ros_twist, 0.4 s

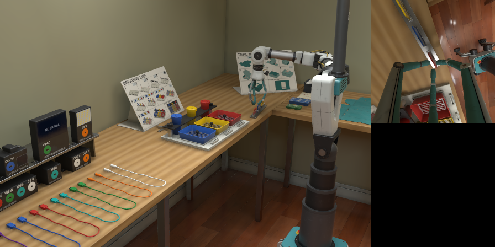R 542 -430 936, 0 0 -100, -63 77 0, 20, tips 0 -16 199, 15 8 200, -14 8 199. Base. Camera -469 2017 1794, 49 -80 -35, -85 -52 0

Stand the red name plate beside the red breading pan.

twist: {linear: {x: -0.001, y: -0.001, z: 0.000}, angular: {x: -0.01, y: 0.00, z: -0.02}}
gripper: {position: 0.021}
thumb: {thumb_x: 0.000, thumb_y: 0.000, thumb_z: 0.000}
index: {index_x: 0.000, index_y: 0.000, index_z: 0.000}
middle: {middle_x: 0.000, middle_y: 0.000, middle_z: 0.000}
cmd_vel: {linear: {x: 0.000, y: 0.000}, angular: {z: 0.000}}
